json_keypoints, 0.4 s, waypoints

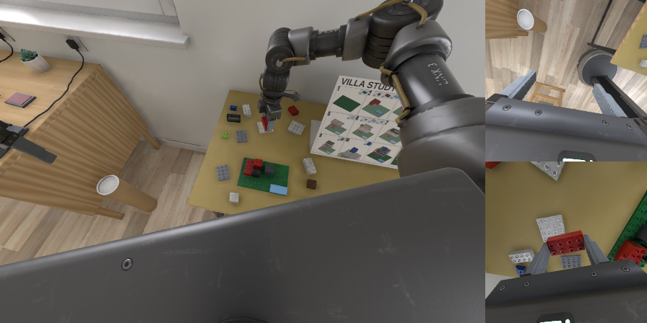R 549 -211 83, 2 0 -100, -100 -2 -2, 63. L 383 406 321, 0 0 -100, -33 -94 1, 110. Camera 113 -13 626, 45 -10 -89, -21 -98 0
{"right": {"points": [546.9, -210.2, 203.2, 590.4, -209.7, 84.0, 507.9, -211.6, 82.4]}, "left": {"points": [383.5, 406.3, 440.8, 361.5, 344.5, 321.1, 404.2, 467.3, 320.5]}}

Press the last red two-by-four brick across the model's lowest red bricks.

{"right": {"points": [425.5, -119.7, 216.0, 458.2, -130.9, 96.2, 394.4, -108.8, 95.8]}, "left": {"points": [383.1, 406.5, 440.9, 361.2, 344.6, 321.2, 404.0, 467.4, 320.6]}}
